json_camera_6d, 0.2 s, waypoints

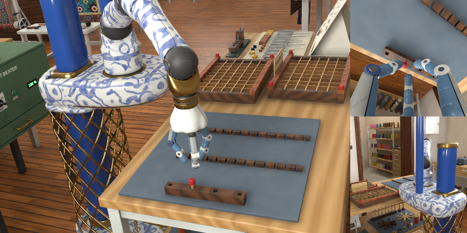R 45 104 1076, 12 89 44, 92 7 -39, 28, tips 0 -22 147, 19 11 147, -19 11 146. Base. Camera 671, -12 -89 -44
{"arm": {"position": [0.045, 0.104, 1.076], "rotation": [0.379, -0.450, 0.809, 0.917, 0.067, -0.393], "gripper": 0.028, "thumb": [0.000, -0.022, 0.147], "index": [0.019, 0.011, 0.147], "middle": [-0.019, 0.011, 0.146]}, "base": [0.000, 0.000, 0.000]}

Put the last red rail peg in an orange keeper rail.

{"arm": {"position": [0.038, 0.130, 1.065], "rotation": [0.380, -0.440, 0.814, 0.918, 0.072, -0.390], "gripper": 0.028, "thumb": [0.000, -0.022, 0.147], "index": [0.018, 0.010, 0.147], "middle": [-0.019, 0.011, 0.146]}, "base": [0.000, 0.000, 0.000]}
